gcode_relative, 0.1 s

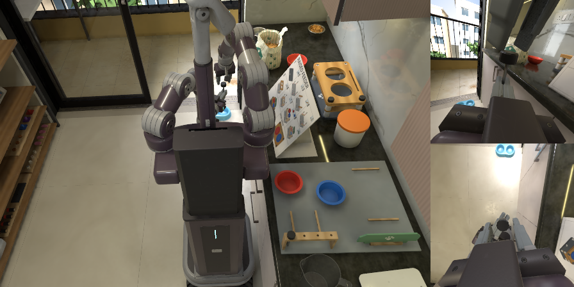R 524 -75 138, 25 7 -97, 24 -97 -1, 46. L 529 -77 52, 88 -48 0, -48 -88 -1, 4. Base. Camera -829 -28 1260, 64 1 -77, -4 -100 -4

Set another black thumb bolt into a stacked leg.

T1 G91 G1 X2.3 Y0.7 Z-6.1
T2 G91 G1 X0.0 Y0.0 Z0.0 A0.0 B0.0 C0.0 S0.0
